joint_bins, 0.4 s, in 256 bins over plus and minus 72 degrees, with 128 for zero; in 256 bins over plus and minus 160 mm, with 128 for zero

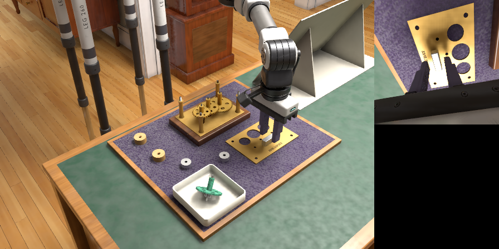R joints -32 88 93 61 90 86 56, 896 15 47, 0 0 -100, -100 -8 0, 30. Torso joints 605. Base. Camera 1427 -560 697, -66 41 -63, 56 83 -4

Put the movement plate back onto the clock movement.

128 126 129 127 129 126 128 0 128 128 128 128
